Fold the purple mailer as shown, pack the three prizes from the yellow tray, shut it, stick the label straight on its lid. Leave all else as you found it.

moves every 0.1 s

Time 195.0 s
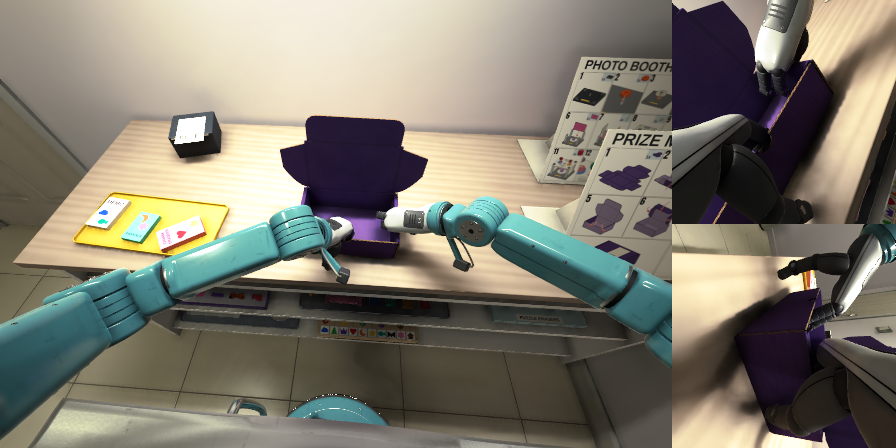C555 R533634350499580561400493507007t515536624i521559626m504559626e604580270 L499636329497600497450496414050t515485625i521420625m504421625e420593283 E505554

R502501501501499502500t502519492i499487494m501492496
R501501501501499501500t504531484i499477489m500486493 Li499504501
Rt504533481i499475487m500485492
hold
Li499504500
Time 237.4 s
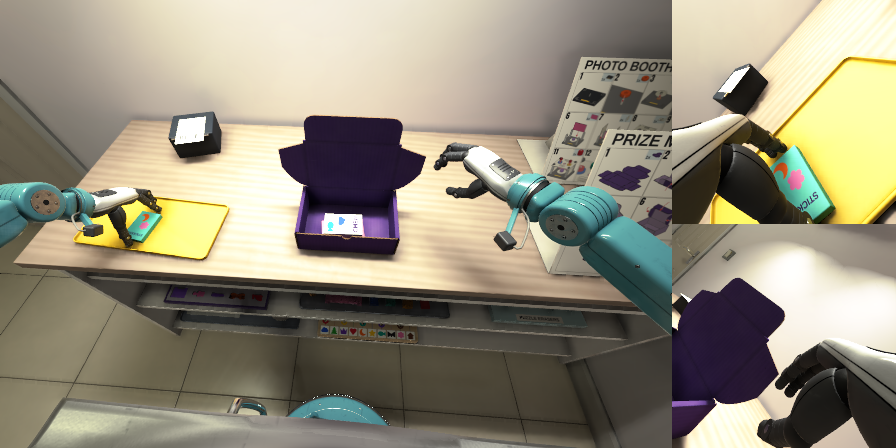C555 R555600353468579553459438567040t515519625i521574626m504574625e617580250 L382636351500600501477501403093t515508624i521402627m504399625e372564260 E505554

Lt500497500i500495498m500503500
Lt500491500i500505499m500509500
L499503497t500488500i500508499m500513500
L499502496t500490500i500509499
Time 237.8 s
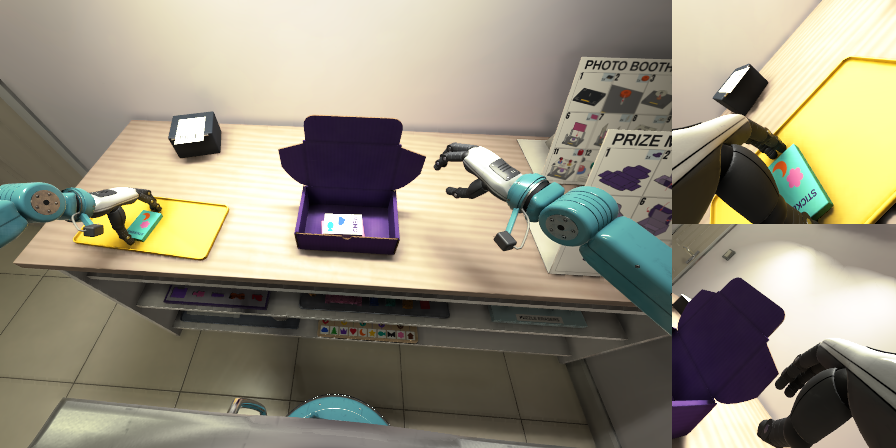C555 R555600353468579553459438567040t515519625i521574626m504574625e617580250 L382636350500600501477501403084t515502624i521404626m504403625e372564260 E505554

L499502495t500494500i500503500m500506501
L499503496t500497500i500502500m500501500
L499503496t500493501i500505501m500503501
Lt500488501i500509501m500506500
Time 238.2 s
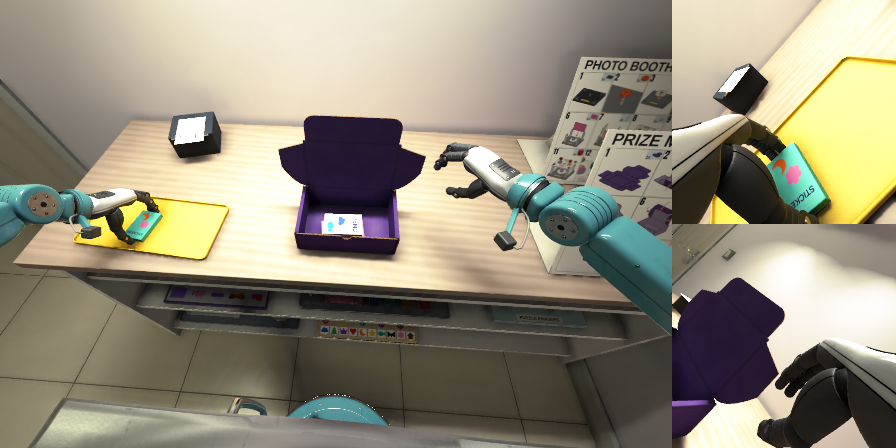C555 R555600353468579553459438567040t515519625i521574626m504574625e617580250 L381636349500600501477501403077t515498624i521407625m504406625e372563259 E505554

Lt500486501i500511501m500508500
hold
hold
L500488498
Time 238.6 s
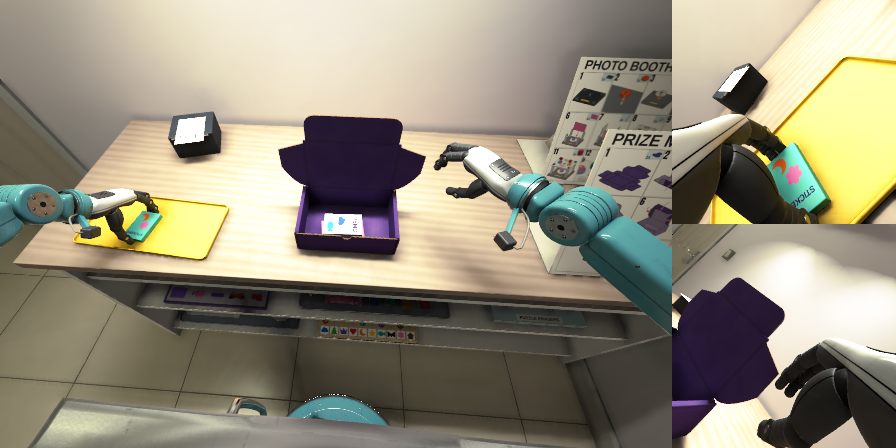C555 R555600353468579553459438567040t515519625i521574626m504574625e617580250 L381636349500600501477500403075t515497625i521407626m504407625e372563259 E505554

L501473498
L505462500500502500500
L514462499500505500500
L527464498500509500500
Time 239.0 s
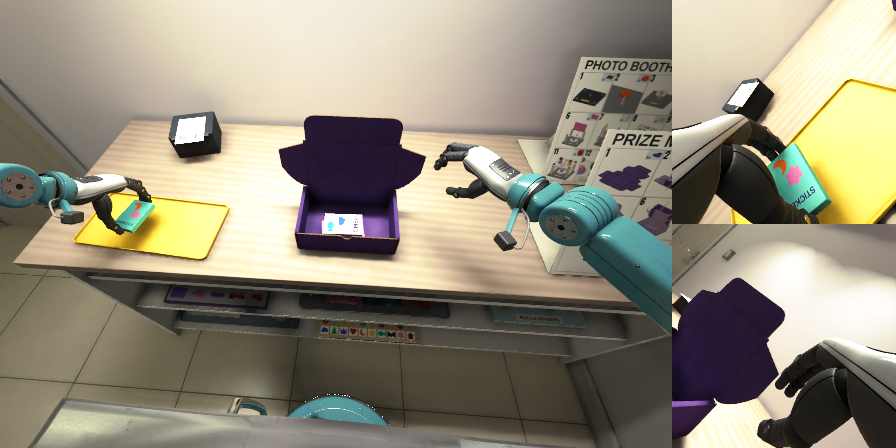C555 R555600353468579553459438567040t515519625i521574626m504574625e617580250 L384623348499600500474500404075t515498625i521408626m504408625e369556257 E505554

L540467498500513499500
L546477498500516499500
L547488498500516500500
L547496498499516500500
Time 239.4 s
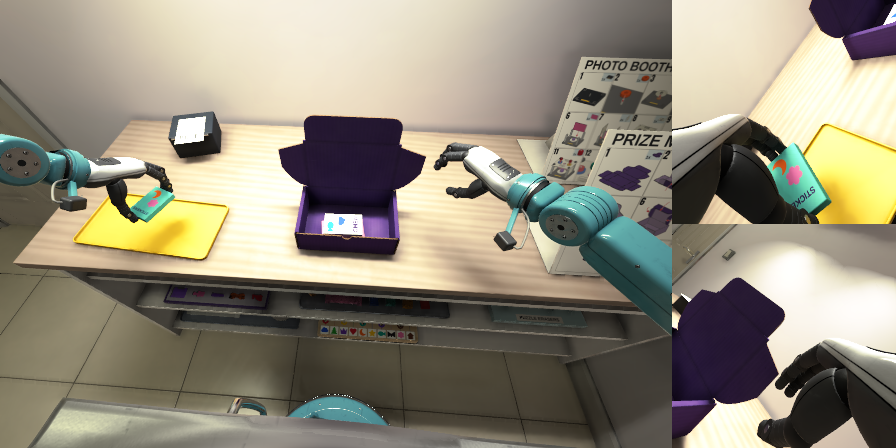C555 R555600353468579553459438567040t515519625i521574626m504574625e617580250 L402613348499600500454500411075t515498625i521408626m504408625e369555259 E505554

L548498499499516500500
L551499500500517499500
L553499501500518499500t501485500m500505500
L554499501500519500500e519516525
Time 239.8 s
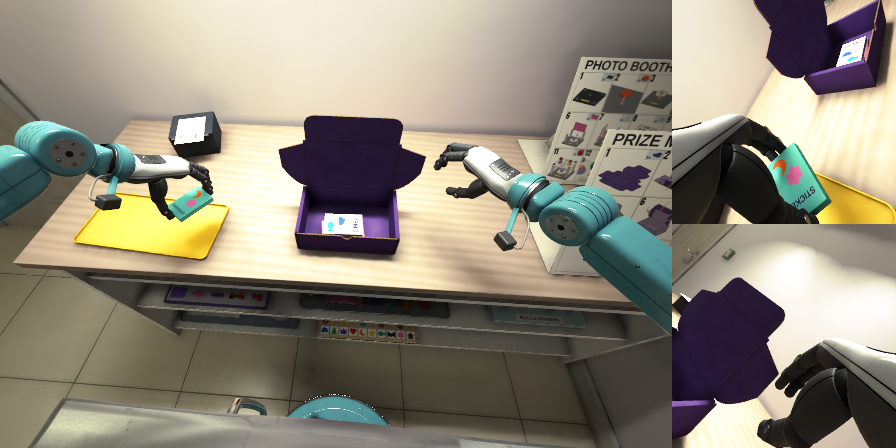C555 R555600353468579553459438567040t515519625i521574626m504574625e617580250 L424612347500600500433500426075t515498625i521408626m504408625e375563267 E505554

L555499501500519500500e522515528
L556499501500518499500e526515529
L557500502500518499500
L557500502500519500500
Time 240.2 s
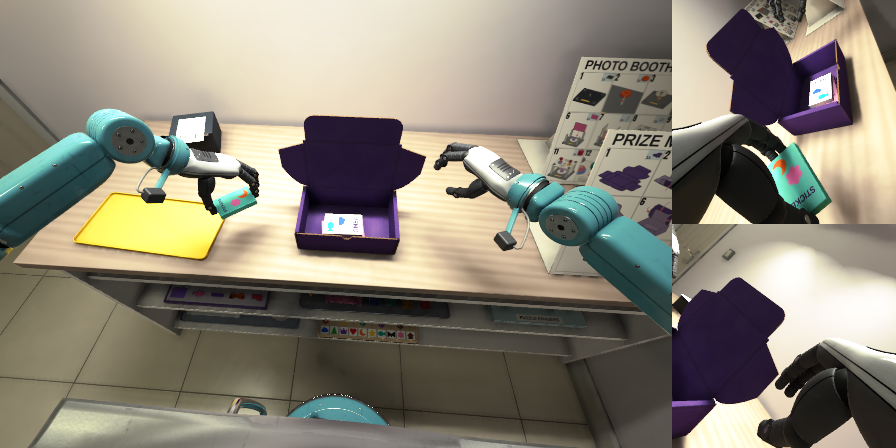C555 R555600353468579553459438567040t515519625i521574626m504574625e617580250 L445612348500600500417500444075t515498625i521408626m504408625e386570279 E505554

L557500501500519500500
L556499501500518500500
L555500501500517500500
L553500501500516499500
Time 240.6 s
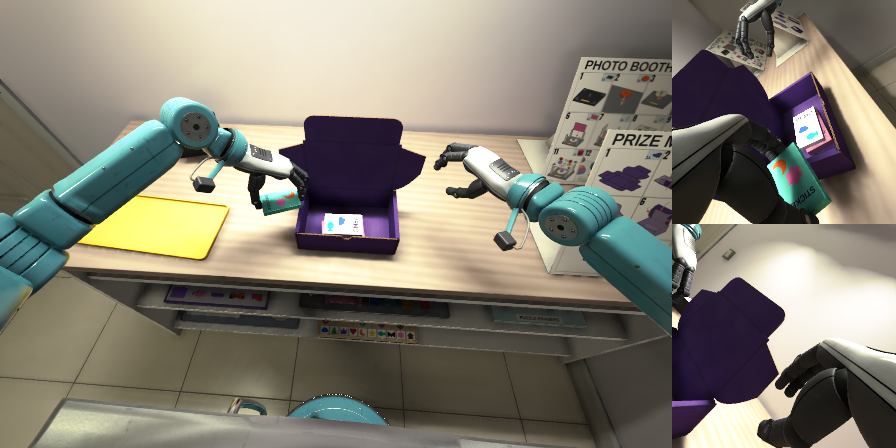C555 R555600353468579553459438567040t515519625i521574626m504574625e617580250 L472612349500600500404499472075t515498625i521408626m504408625e402573292 E505554

L551500500500516499500
L549501499501514500500
L547504498501513500500
L544508498500512500500
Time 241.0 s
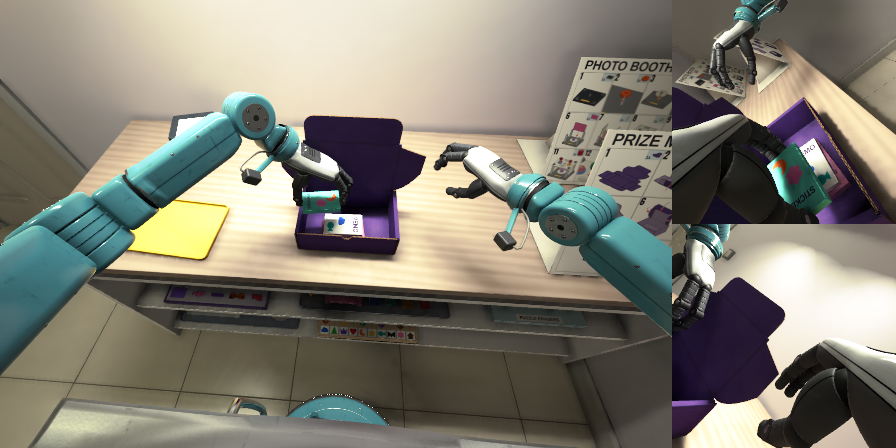C555 R555600353468579553459438567040t515519625i521574626m504574625e617580250 L493612348500600500400500493075t515498625i521408626m504408625e420574300 E505554

L539511498500511500500
L524508499
L509503500500502499500
L500500500
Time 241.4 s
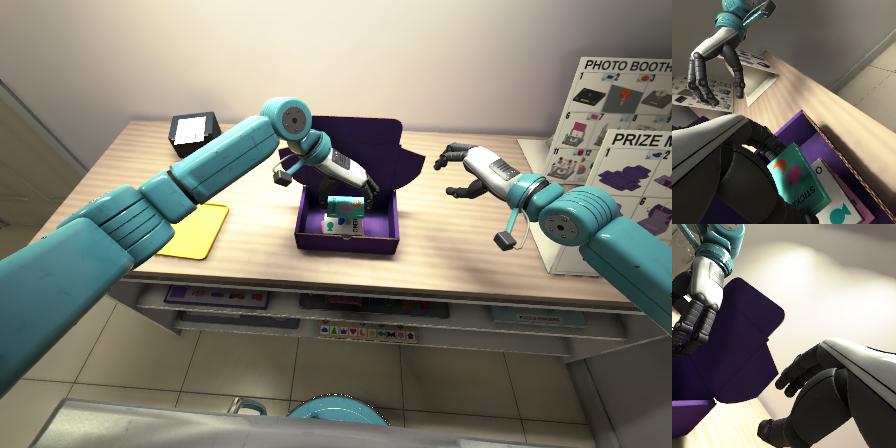C555 R555600353468579553459438567040t515519625i521574626m504574625e617580250 L504616348500600500400500503075t515498625i521408626m504408625e430573302 E505554

hold
L500503500
L500518501
L500533500
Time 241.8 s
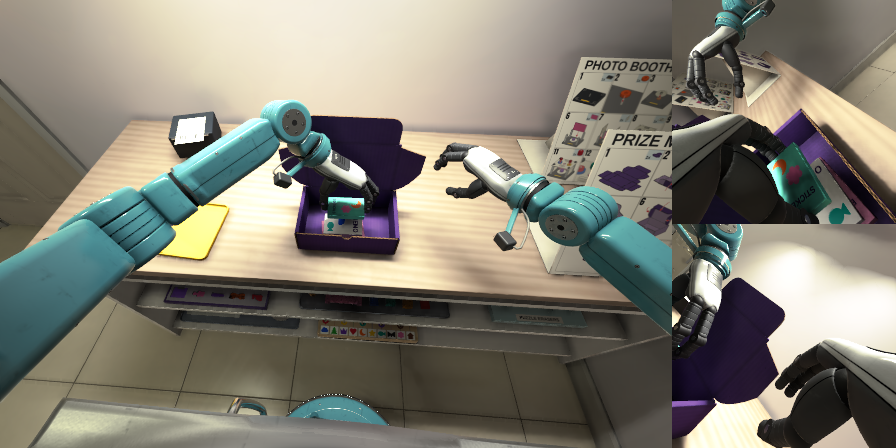C555 R555600353468579553459438567040t515519625i521574626m504574625e617580250 L504618348500600500400500503075t515498625i521408626m504408625e431575302 E505554

L500533499
L500523500
L499511500
L500504500
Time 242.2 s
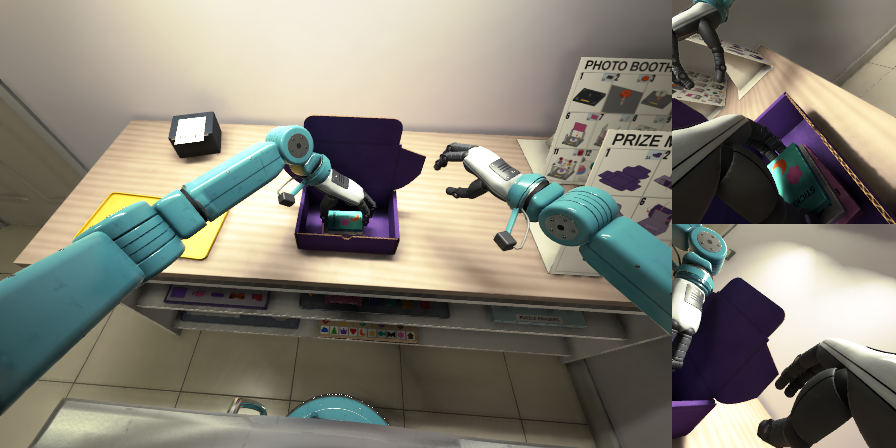C555 R555600353468579553459438567040t515519625i521574626m504574625e617580250 L504629348501600500400501503075t515498625i521408626m504408625e433578299 E505554

L500500500501500501500
L500500500
hold
Lt501489500i499507500m500504500
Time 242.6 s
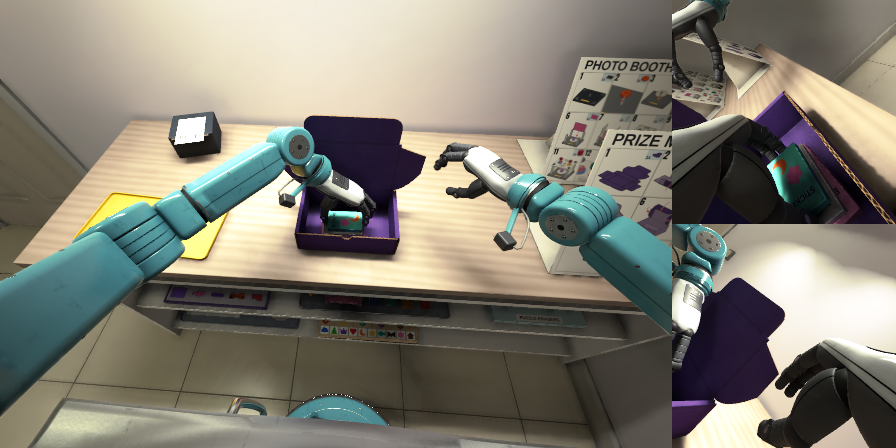C555 R555600353468579553459438567040t515519625i521574626m504574625e617580250 L504629348500600501400500503075t515498625i521408626m504408625e432578299 E505554

Lt500496500i500502500m500501500
Lt500501500i500499500m500499500
Lt500501500i500499500m500498500
Lt500502500i500498500m500498500
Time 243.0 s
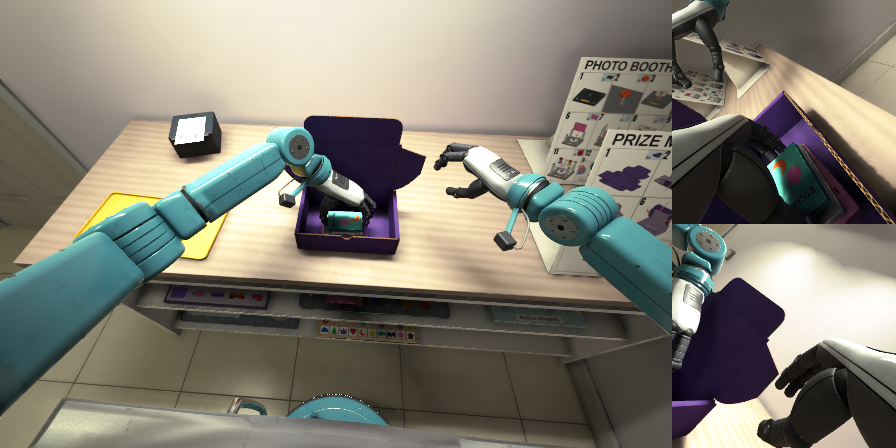C555 R555600353468579553459438567040t515519625i521574626m504574625e617580250 L504629348500600501400500503079t516500624i521407625m504406625e432578299 E505554

Lt500502500i500498500m500498500
Lt500506500i500494500m500495500
Lt500507500i500494500m500494500
Lm500495500
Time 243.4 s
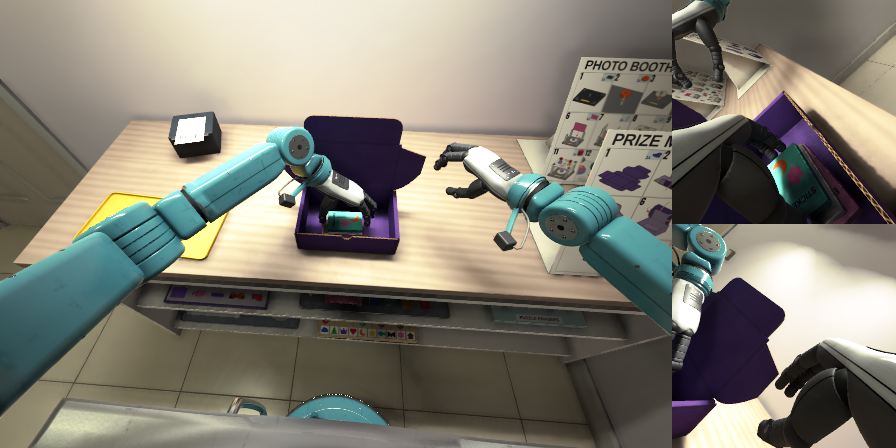C555 R555600353468579553459438567040t515519625i521574626m504574625e617580250 L504629348500600501400500503087t515504624i521402625m504402625e432578299 E505554

hold
hold
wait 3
L500497500
L500488500e495494504
